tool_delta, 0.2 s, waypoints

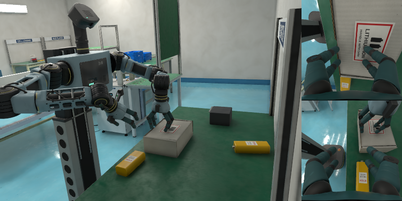R -131 369 951, 30 72 63, 90 1 -45, 69, tips 19 -43 131, 19 42 131, -19 42 131, -19 -43 131. L 15 447 1054, -8 100 5, 90 10 -43, 56, tips 19 36 131, 19 -36 131, -19 -36 131, -19 36 130. Base. Camera 543, -2 29 96, 100 7 0

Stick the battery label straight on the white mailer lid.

R499501500500500500499t500500500m500500500r500500499 L498476510502499501501t500500500i500500500r500501500 B500500500
